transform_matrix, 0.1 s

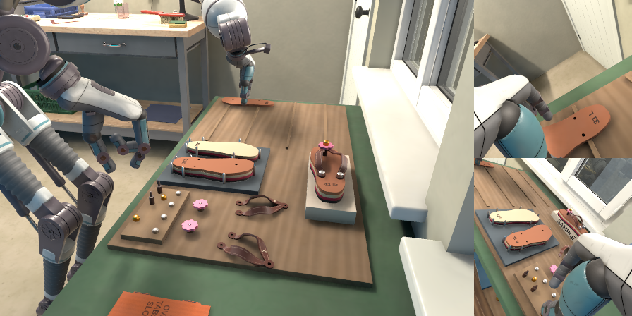R 533 -368 136, -1 0 -100, 85 53 0, 12, tips 22 35 153, 23 81 155, 8 55 93. L 618 318 48, 0 -1 -100, 9 -100 1, 46, tips 22 -12 153, 21 -104 155, 9 -54 93. Base. Camera 880 -910 464, -21 86 -47, 97 23 0
right matrix: -0.530 0.848 -0.005 0.533 0.848 0.530 0.002 -0.368 0.004 -0.003 -1.000 0.136; gripper: 0.012; thumb: 0.022 0.035 0.153; index: 0.023 0.081 0.155; middle: 0.008 0.055 0.093
left matrix: 0.996 0.086 0.000 0.618 0.086 -0.996 -0.010 0.318 0.000 0.010 -1.000 0.048; gripper: 0.046; thumb: 0.022 -0.012 0.153; index: 0.021 -0.104 0.155; middle: 0.009 -0.054 0.093
base: 0.000 0.000 0.000

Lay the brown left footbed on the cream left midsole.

right thumb: 0.022 0.035 0.154
left matrix: 0.997 0.077 0.001 0.618 0.077 -0.997 -0.010 0.321 0.000 0.010 -1.000 0.043; gripper: 0.047
